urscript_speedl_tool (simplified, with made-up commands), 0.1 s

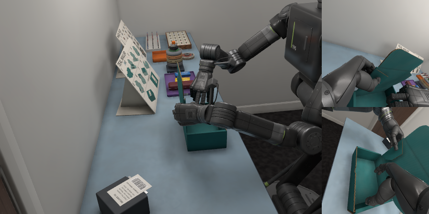R 133 611 1098, -1 100 1, -48 0 -88, 83, tips 15 -2 124, 24 96 125, 7 96 125, -9 40 66, -21 39 59. L 41 537 966, -3 36 93, 100 -3 4, 1, tips 17 -37 122, 22 -53 125, 4 -53 124, -12 -54 120, -28 -54 108. Base. Camera 1617, -4 48 87, 100 8 0

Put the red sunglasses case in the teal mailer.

right: speedl(in_tool([-0.111, -0.199, -0.023, -0.01, 0.00, -0.36]), a=5)
right: rq_move(35)
right: set_thumb([0.000, 0.000, 0.000])
right: set_index([0.000, 0.000, 0.000])
right: set_middle([0.000, 0.000, 0.000])
right: set_ring([0.000, 0.000, 0.000])
right: set_little([0.000, 0.000, 0.000])
left: speedl(in_tool([0.002, 0.000, 0.003, 0.00, 0.00, 0.00]), a=5)
left: rq_move(255)
left: set_thumb([0.000, 0.000, 0.000])
left: set_index([0.000, 0.000, 0.000])
left: set_middle([0.000, 0.000, 0.000])
left: set_ring([0.000, 0.000, 0.000])
left: set_little([0.000, 0.000, 0.000])
set_base([0.000, 0.000, 0.00])
